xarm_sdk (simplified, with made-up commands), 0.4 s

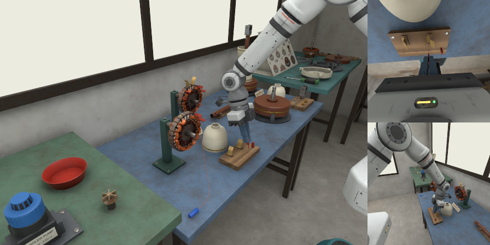R 486 215 807, -30 -11 -95, 25 -97 3, 3. Base. Camera 9 817 1267, 73 -50 -47, -57 -82 -2
arm.set_servo_cartesian([486.4, 214.9, 806.9, 177.9, 18.4, 13.7])
arm.set_gripper_position(19)
base.move(0.0, 0.0, 0.0)

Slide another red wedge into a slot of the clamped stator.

arm.set_servo_cartesian([465.1, 272.9, 875.1, 157.1, 9.7, 25.9])
arm.set_gripper_position(4)
